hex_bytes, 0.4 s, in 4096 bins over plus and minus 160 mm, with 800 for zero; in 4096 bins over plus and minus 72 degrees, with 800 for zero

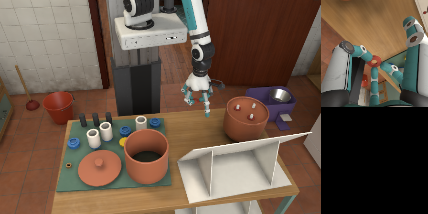R 167 763 879, 0 100 -1, -99 -1 -12, 26, tips 0 -21 132, 89 -29 145, 12 17 132, -12 17 132, -89 -29 145. Base. Camera 922, 1 67 74, 100 -1 0

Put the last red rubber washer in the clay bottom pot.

8AD37676C7FC804778EE0800800800800800800800800800800800800800800800800800800
